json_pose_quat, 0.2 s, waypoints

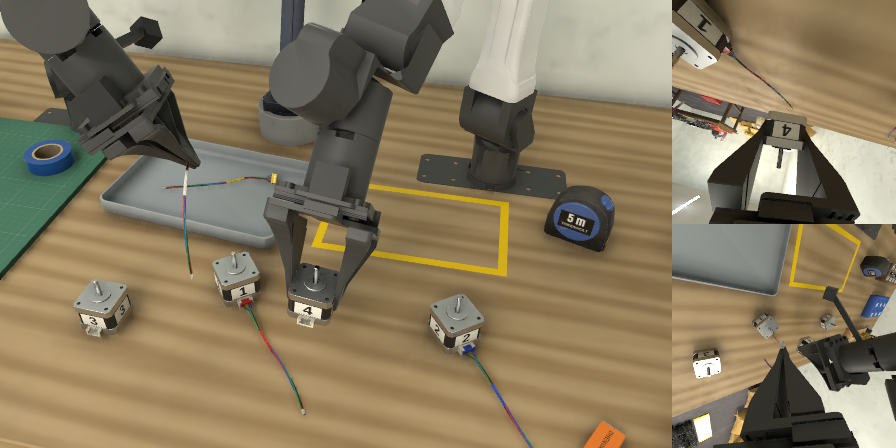R 316 -10 155, 3 55 -83, -35 78 51, 1. L 392 136 70, 69 -10 -72, 4 99 -11, 42. Camera 797 250 509, -75 -17 -64, -22 97 0
{"right": {"position": [0.316, -0.010, 0.155], "rotation": [0.063, -0.167, 0.943, 0.282], "gripper": 0.001}, "left": {"position": [0.392, 0.136, 0.070], "rotation": [0.373, -0.003, 0.926, -0.058], "gripper": 0.042}}

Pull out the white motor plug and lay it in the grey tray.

{"right": {"position": [0.235, -0.035, 0.148], "rotation": [0.053, -0.375, 0.910, 0.172], "gripper": 0.000}, "left": {"position": [0.405, 0.147, 0.022], "rotation": [0.392, -0.006, 0.920, 0.006], "gripper": 0.032}}
